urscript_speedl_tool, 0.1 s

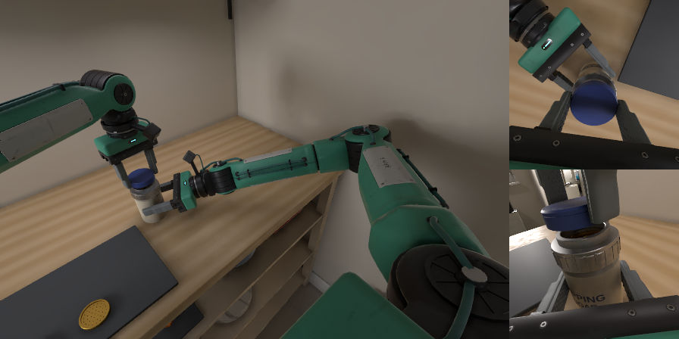R -281 453 451, -95 18 -25, -26 0 97, 64. L -279 363 451, 0 100 0, -61 0 -79, 61. Base. Camera 504, 0 61 79, 100 0 0

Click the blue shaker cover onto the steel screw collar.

speedl(in_tool([0.000, 0.000, 0.000, 0.00, 0.00, 0.00]), a=5) # right
rq_move(127) # right
speedl(in_tool([0.000, -0.004, 0.043, 0.00, 0.00, 0.00]), a=5) # left
rq_move(136) # left
set_base([0.000, 0.000, 0.00])
